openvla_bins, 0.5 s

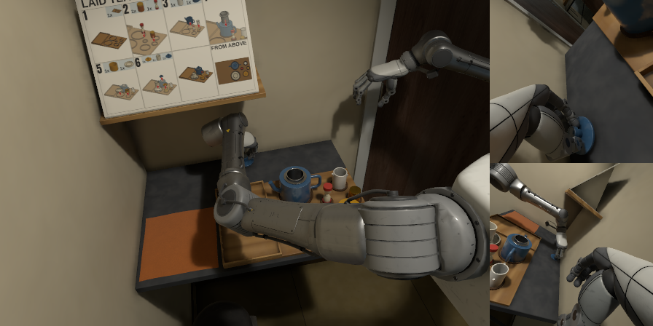R 405 -198 1098, -13 71 69, -98 -19 1, 55, tips 13 15 134, 25 86 135, 7 87 136, -11 87 131. L 0 -22 1267, -6 50 86, -88 39 -29, 15, tips 16 -36 134, 25 -67 135, 6 -67 135, -11 -46 61. Base. Camera 1744, -11 -74 -67

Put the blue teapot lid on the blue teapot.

128 128 128 128 128 128 135 128 128 128 128 128 128 128 128 128 128 128 128 127 115 115 130 129 127 0 127 128 128 128 128 128 128 128 128 128 128 128 128 128 128
